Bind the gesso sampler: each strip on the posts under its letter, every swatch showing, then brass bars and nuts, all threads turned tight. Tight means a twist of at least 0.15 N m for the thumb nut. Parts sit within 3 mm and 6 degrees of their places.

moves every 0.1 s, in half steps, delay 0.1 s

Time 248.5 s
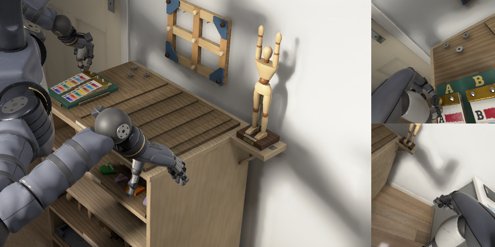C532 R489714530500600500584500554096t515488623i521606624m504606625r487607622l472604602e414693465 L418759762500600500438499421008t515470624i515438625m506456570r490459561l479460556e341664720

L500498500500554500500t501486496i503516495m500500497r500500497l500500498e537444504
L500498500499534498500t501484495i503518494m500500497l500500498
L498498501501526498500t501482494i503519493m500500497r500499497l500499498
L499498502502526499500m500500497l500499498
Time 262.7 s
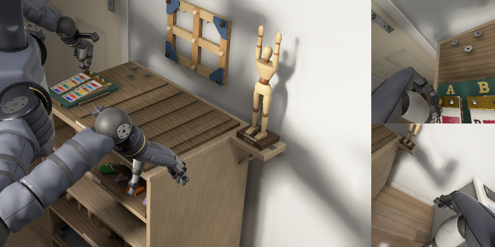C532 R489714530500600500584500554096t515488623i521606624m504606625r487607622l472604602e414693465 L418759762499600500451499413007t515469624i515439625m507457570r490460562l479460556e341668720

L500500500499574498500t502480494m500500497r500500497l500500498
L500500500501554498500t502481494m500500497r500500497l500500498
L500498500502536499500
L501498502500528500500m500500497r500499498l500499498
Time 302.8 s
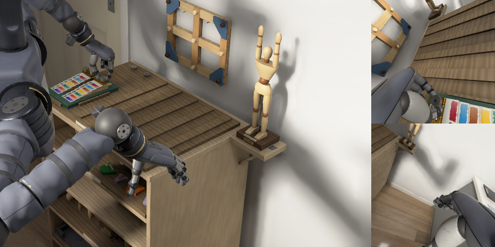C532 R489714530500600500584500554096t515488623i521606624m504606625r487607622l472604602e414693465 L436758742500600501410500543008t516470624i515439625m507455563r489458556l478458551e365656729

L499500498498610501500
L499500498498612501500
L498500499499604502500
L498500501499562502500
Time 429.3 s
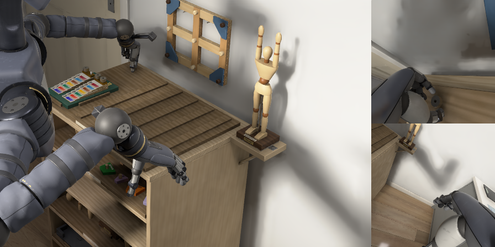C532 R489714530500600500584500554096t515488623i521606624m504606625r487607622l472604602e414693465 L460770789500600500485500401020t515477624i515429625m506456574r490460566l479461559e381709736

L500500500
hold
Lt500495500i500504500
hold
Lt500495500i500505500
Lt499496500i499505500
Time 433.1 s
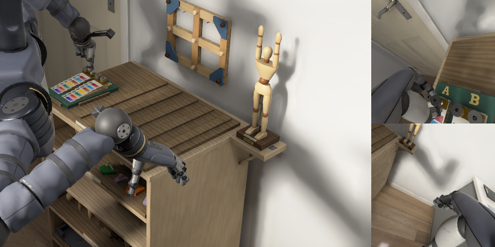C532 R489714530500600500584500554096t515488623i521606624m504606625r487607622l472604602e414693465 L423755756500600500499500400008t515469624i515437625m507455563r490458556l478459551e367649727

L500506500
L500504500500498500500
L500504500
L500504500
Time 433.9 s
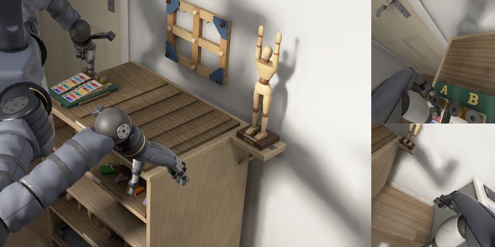C532 R489714530500600500584500554096t515488623i521606624m504606625r487607622l472604602e414693465 L423757756500600500500500400008t515469624i515437625m507455563r490458556l478459551e368651728

hold
hold
L500502500
hold
L500504500
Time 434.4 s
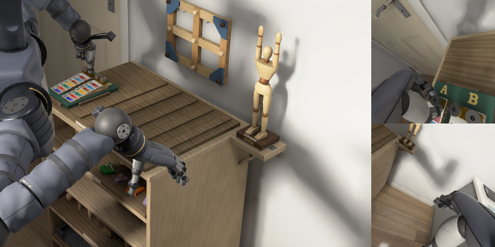C532 R489714530500600500584500554096t515488623i521606624m504606625r487607622l472604602e414693465 L423758756500600500500500400008t515469624i515437625m507455563r490458556l478459551e368651728

L501504502500508500500
L501502502500546500500
L502498501500588500500e483460472
L501498502500608500500
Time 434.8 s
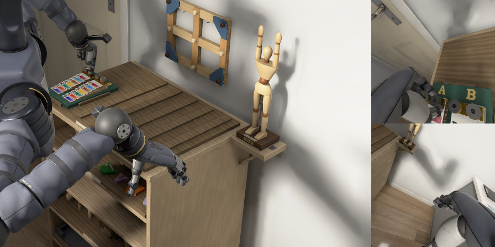C532 R489714530500600500584500554096t515488623i521606624m504606625r487607622l472604602e414693465 L424758756500600500467500405008t515469624i515438625m507455563r490458556l478459551e366647725

L501500502500612500500
L498500501499612498500
L498500501499612498500
L498500501500612500500
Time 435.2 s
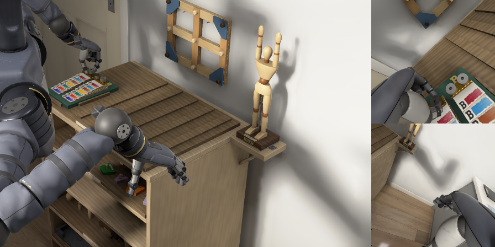C532 R489714530500600500584500554096t515488623i521606624m504606625r487607622l472604602e414693465 L424758756500600500408500461008t516469624i515438625m507455563r490458556l478459551e357649723

L498500501500606500500
L499500502500566500500
L499498502500524500500
hold
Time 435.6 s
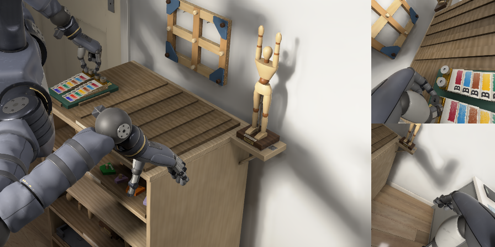C532 R489714530500600500584500554096t515488623i521606624m504606625r487607622l472604602e414693465 L423758756500600500401500511008t517469624i515438625m507455563r490458556l478459551e356655725

hold
L501500502t499491497i502510497
L503500503500490500500t500497499i501503499
L503500503500452500500t500501500i500499500
L501500502500412500500t499502500i499497500
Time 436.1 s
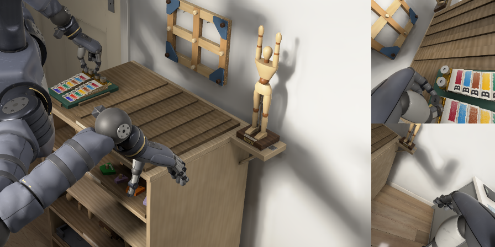C532 R489714530500600500584500554096t515488623i521606624m504606625r487607622l472604602e414693465 L424758756500600500400500503009t518470624i516438625m507455563r490458556l478459551e356653724

L500500500500394500500t499502500i499497500
L502500499500390500500t500501500i500498500
L502500499500388500500e550474506
L500500500500388500500
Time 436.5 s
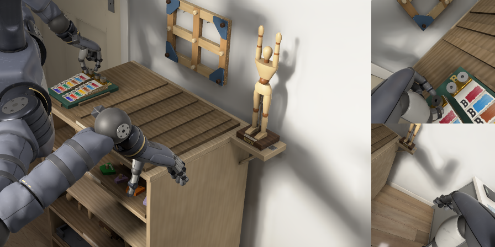C532 R489714530500600500584500554096t515488623i521606624m504606625r487607622l472604602e414693465 L424758757500600499428500431014t516473624i515434625m507455563r490458556l478459551e363646723

L498500501500390500500t501499499
L499502498500398500500e536530529
L499502496501436502500t502498499
Lt501498500
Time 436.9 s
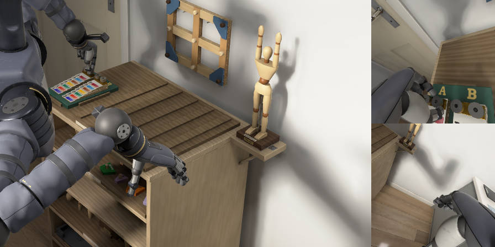C532 R489714530500600500584500554096t515488623i521606624m504606625r487607622l472604602e413693465 L423758756501600500496500400014t517473624i515434625m507455563r490458556l478459551e370649728

L502500499500496500500t500499500
hold
hold
L502500501500502500500t498498501i500503500m499502512r500502510l501502509
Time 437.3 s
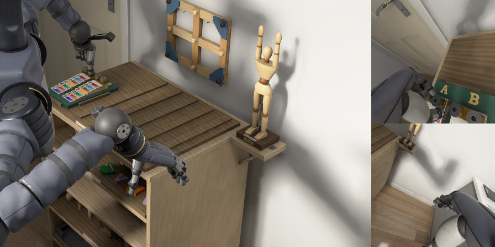C532 R489714530500600500584500554096t515488623i521606624m504606625r487607622l472604602e413693465 L423758756500600500501500400013t517472624i515434625m507455563r490458556l478459551e370650728

L500500500t498492500i500504500
L500500500500502500500t498502500i500504500
L500500500500502500500t499503500i500504500
Lt500495499i500503499m500499500
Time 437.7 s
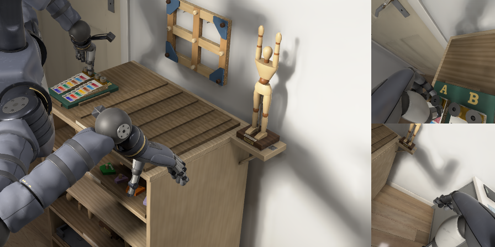C532 R489714529500600500584500554096t515488623i521606624m504606625r487607622l472604602e414693465 L423758756500600500499500400010t515472624i515437625m506457574r490460566l479461560e370650728

L500500500500510500500t501486497i502510497m500500498r500500498l500500498
L501500502500548500500t502479494i503516494m500500497r500500497
L503498503500588500500t502479493i503518493m500500497r500500497l501500497
L502498501500606500500m500500497r500500497
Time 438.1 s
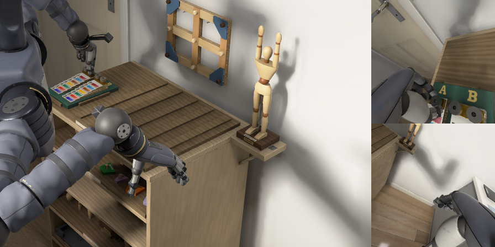C532 R489714530500600500584500554096t515488623i521606624m504606625r487607622l472604602e414693465 L423758756500600500475500403008t515470624i516439625m506457572r490460564l479461558e367646725

L502500501499610498500m500500497r500500497l501500497
L501500502499610498500m500500497r500500497
L500498500500610500500i502516494m500500497r500500497l500500498
L502500499500610500500m500500497r500499497l500500498
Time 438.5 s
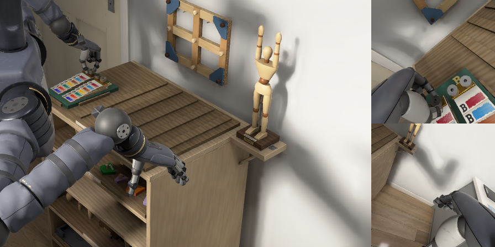C532 R489714530500600500584500554096t515488623i521606624m504606625r487607622l472604602e414693465 L424758756500600500408500462007t516470624i516439625m506456568r490460560l479461554e357649723

L500500500500604500500
L500498500499566498500t500480494m500500497r500499498l500499498e489538514
hold
hold
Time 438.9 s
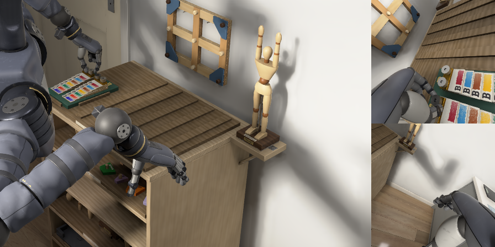C532 R489714530500600500584500554096t515488623i521606624m504606625r487607622l472604602e413693465 L424758756500600500401500511007t517469624i515439625m506456565r490459557l479460552e355657725

Li503518493m500499498r499499499l500499499
Lt500486495i503514495m500499499
Lt500495499i501505499r500499500
L501500502500492500500t500501500i500499500m500501501r501501501l500501501
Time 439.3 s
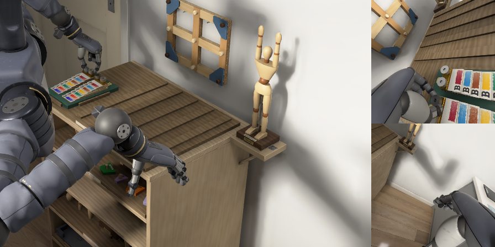C532 R489714530500600500584500554096t515488623i521606624m504606625r487607622l472604602e413693465 L424758756500600500401500510008t516469624i516438625m506455563r490458556l478459551e355657725

L500500500500454500500t500502500i499498500
L500500500500412500500t500503500i499497500
L500500500500392500500i500497500
L500498500500390500500
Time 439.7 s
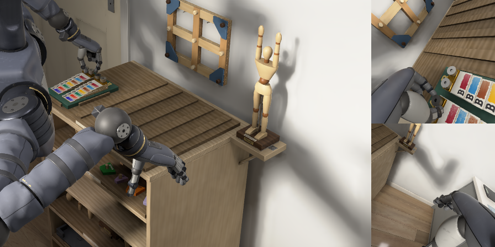C532 R489714530500600500584500554096t515488623i521606624m504606625r487607622l472604602e414693465 L424758756501600499406500466012t516473625i515435625m506456564r491459558l478460552e357649723

L500500500501390502500
L500502500501390502500t500501500m500500502r500500501l501500501e563484515
L498502501501388502500m500500503r500500502
L498500501500396500500l500500502
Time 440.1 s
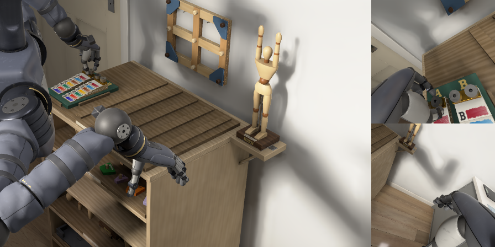C532 R489714530500600500584500554096t515488623i521606624m504606625r487607622l472604602e413693465 L424758756501600500462500408014t516474625i516434625m506457565r491459558l479460553e369645725

L498500499500436500500m500500502r499500502
L499502498501478502500t499500500i499499500m500499503r499500503l500500502
Lm500499504r500500504
Lm500499504r500500504l500500502
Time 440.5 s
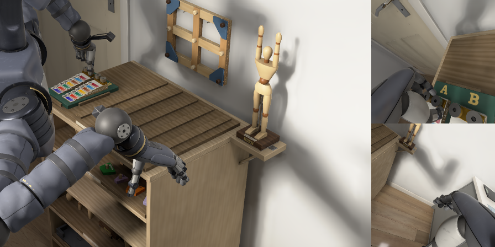C532 R489714530500600500584500554096t515488623i521606624m504606625r487607622l472604602e413693465 L423759756500600500501500400015t516474625i515433625m506456568r490459561l478460555e371649728

Lt499495500i500504500m500500505r500500504l501501504
Lt499494500
L500498500500502500500t500494500i501505500
Lt500500499i500505500l500500501
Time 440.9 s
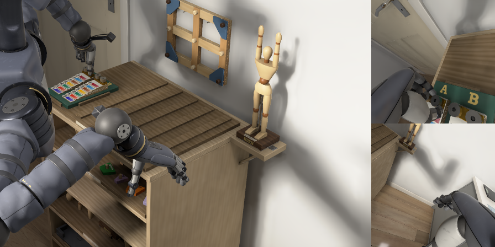C532 R489714530500600500584500554096t515488623i521606624m504606625r487607622l472604602e413693465 L423758756500600500500500400010t515471625i515436625m506456574r490460566l479461559e371649728

L500500500500502500500t500501499i500505500
L501500502t500493498i500504498
L500500500500510500500t501484496i502511496m500500498r500500497l500500498
L501500502499548498500t502477493i503517493m500500497
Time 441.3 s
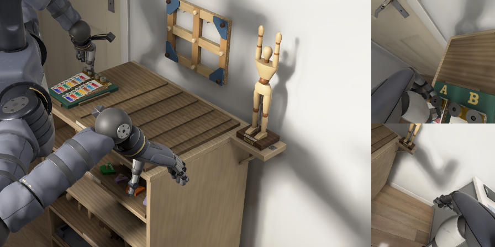C532 R489714530500600500584500554096t515488623i521606624m504606625r487607622l472604602e414693465 L423758756500600500498500400009t515471624i515438625m506456574r490460566l479461559e371649728

L503498503499588498500t502478493i503518494m500500497r500500497l501500497
L502498501502606499500i503517494m500500497r500500497
L502498501502610499500m500500497r500500497l501499497
L502500501500610500500m500500497r500500497
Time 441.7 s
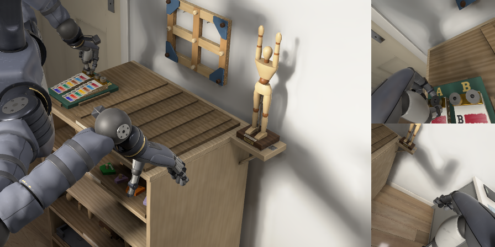C532 R489714530500600500584500554096t515488623i521606624m504606625r487607622l472604602e414693465 L424758756500600500439500421007t515470624i516439625m506456570r490460562l479461556e362646723

L501500502500610500500m500500497r500500497l500500498
L500500500500612500500m500500497l500500498
L500500500500604500500m500500497r500499497l500500498e478556517
L500500500500564500500
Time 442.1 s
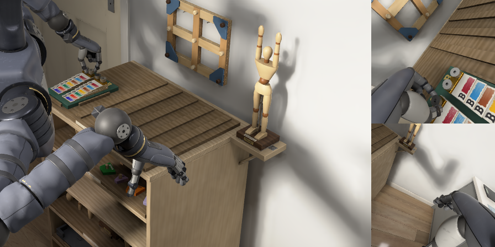C532 R489714530500600500584500554096t515488623i521606624m504606625r487607622l472604602e413693465 L424758756500600500400500492007t515469624i516439625m507456566r490460559l479460553e355655725

L501500502500522500500m500500497l500499499
L502498499500504500500
Li503518493m500499498r499499499l500499499
Lt501484495i502514495
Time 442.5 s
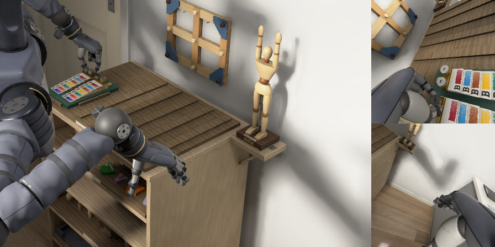C532 R489714529500600500584500554096t515488623i521606624m504606625r487607622l472604602e414693465 L424758756500600500401500511007t516469624i516438625m507455563r490459557l479459552e355657725

Lt500495499i500505499m500500501r500499500
L500500500500492500500t500501500i500499500r501501501l500501501
L501500502500452500500t500502500i500498500
L501500502500412500500t500503500i500497500
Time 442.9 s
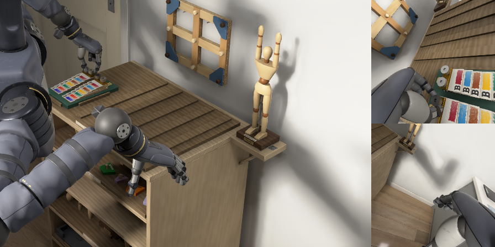C532 R489714530500600500584500554096t515488623i521606624m504606625r487607622l472604602e414693465 L424758756500600500400500503010t516471625i515437625m507455563r491459557l478460552e355655724

L500500500500394500500t500502500i500497500
L499498498500390500500
L500498500500388500500t501501500
L500502500500388500500m500501501
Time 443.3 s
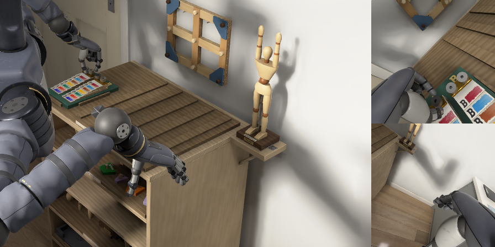C532 R489714529500600500584500554096t515488623i521606624m504606625r487607622l472604602e414693465 L424758756500600499427500431014t515473625i515434625m507455564r491459557l478460552e365644723

L498502501502390499500i500499500m500501503r500501502l501500502e556504521
L496502499501398502500
L498502499501436502500t499500500m500500505r499500504l500500502
L499500498501478502500m500500502r499501503
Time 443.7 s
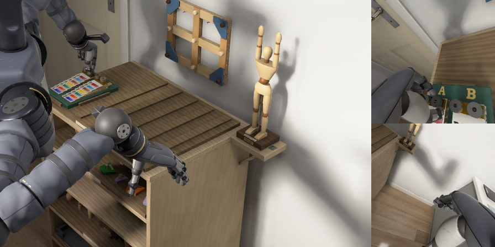C532 R489714530500600500584500554096t515488623i521606624m504606625r487607622l472604602e414693465 L423758756500600500496500400015t516474625i515433625m507456566r491460559l479460554e373647727

Lm500500502r500500502l500500502
Lm500500502r500500502
Lt500494500i500504500m499500506r500499504l501501505
Li500505500
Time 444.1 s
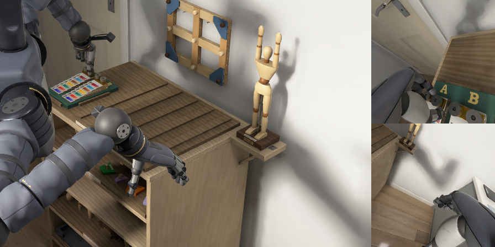C532 R489714530500600500584500554096t515488623i521606624m504606625r487607622l472604602e414693465 L423758756500600500500500400013t515473625i515433625m506457571r490460563l479460557e373647727

L501500502t500494500i500505500
Lt500499500i500505500m500500501r500500501
L501500502500502500500t500495498i500504499
Lt501487496i501510497m500500498r500500498l500500498
